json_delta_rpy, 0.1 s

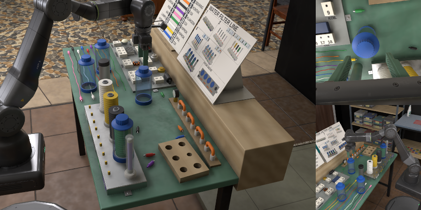R 620 250 225, 0 0 -100, 5 -100 0, 70. Base. Camera 330 -1166 957, 21 80 -56, 97 -23 2

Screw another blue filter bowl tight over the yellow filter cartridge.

{"arm": {"position": {"x": 0.8, "y": 2.0, "z": -4.0}}}
